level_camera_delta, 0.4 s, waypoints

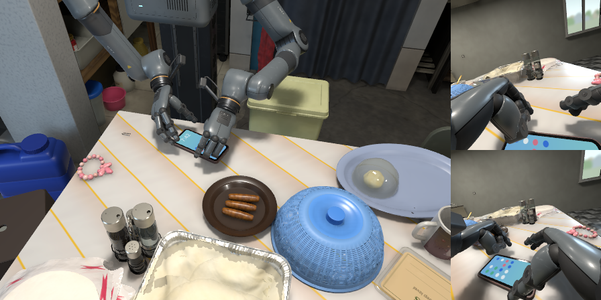R -112 667 752, 63 67 -39, -45 -10 -89, 94, tips 17 -9 123, 29 102 125, 6 103 125, -13 40 67. L -60 676 658, -43 87 -25, 3 29 96, 0, tips 24 -44 81, 24 -48 124, 6 -44 75, -13 -40 67. Camera 1465, 1 71 71, 100 -1 0

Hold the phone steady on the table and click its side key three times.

R503508502500500500501t500500500i500500500m500500500r500500500 L502508500t500500499i500499500m500500500r500500500
